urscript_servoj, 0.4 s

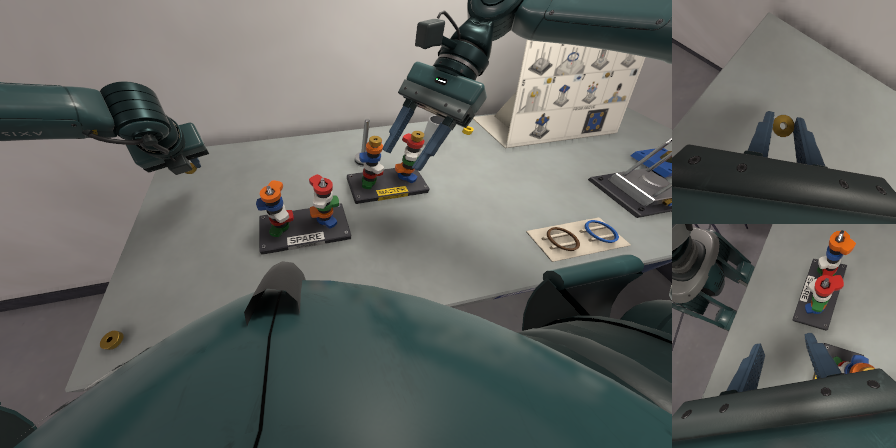R joints 120 57 -115 101 141 -82 98, 394 -192 194, -29 50 -82, 87 50 0, 54. L joints 114 40 -123 104 -115 65 92, 568 233 101, 55 20 -81, 34 -94 0, 27. Torso joints 358. Base. Head -11 53. Camera 102 -15 427, 58 -12 -80, -20 -98 0
servoj([2.0937, 0.9912, -1.9995, 1.7714, 2.4568, -1.4287, 1.7050]) # right
rq_move(130) # right
servoj([1.9839, 0.7007, -2.1549, 1.8213, -2.0018, 1.1378, 1.6011]) # left
rq_move(193) # left
set_torso([0.358])
set_base([0.000, 0.000, 0.0000])
set_head([-0.1990, 0.9316])

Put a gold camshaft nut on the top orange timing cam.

servoj([2.0933, 0.9917, -1.9998, 1.7719, 2.4560, -1.4277, 1.7046]) # right
servoj([2.0698, 0.5529, -2.0445, 2.0279, -1.8967, 1.3395, 1.8566]) # left
rq_move(255) # left
set_base([0.000, 0.000, 0.0001])
set_head([-0.2005, 0.9293])
